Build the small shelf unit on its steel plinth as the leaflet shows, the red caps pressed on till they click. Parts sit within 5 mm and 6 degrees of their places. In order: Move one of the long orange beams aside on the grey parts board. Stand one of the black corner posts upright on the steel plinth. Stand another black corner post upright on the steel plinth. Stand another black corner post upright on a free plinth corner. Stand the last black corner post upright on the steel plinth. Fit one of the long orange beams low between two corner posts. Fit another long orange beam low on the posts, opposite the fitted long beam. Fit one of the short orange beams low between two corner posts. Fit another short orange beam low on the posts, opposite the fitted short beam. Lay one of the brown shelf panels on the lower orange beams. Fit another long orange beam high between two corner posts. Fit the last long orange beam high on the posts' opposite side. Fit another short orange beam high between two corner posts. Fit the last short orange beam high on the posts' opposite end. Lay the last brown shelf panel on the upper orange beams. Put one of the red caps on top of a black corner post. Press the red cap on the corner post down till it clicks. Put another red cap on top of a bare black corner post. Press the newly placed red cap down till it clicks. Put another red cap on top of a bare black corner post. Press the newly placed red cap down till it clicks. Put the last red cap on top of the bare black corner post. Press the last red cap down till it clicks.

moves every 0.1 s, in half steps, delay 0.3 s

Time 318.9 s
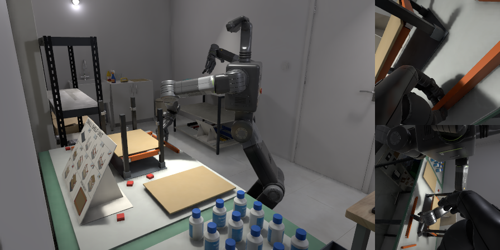C518 R538545716445579474530490405096t515488623i521606624m504606625r487607621l473601604e622536735 L467640613518595474583500556006t515466624i524445625m507445625r491460561l480462556e480555571

hold
hold
hold
hold
L501490497
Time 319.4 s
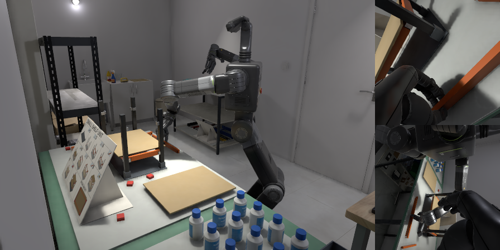C518 R538545716445579474530490405096t515488623i521606624m504606625r487607621l473601604e622536735 L467640613518595474583500556006t515466624i524445625m505446625r491460561l481463557e480555571

L501480497
L499466498
L499456498
L502446499
L502446499
L501464497
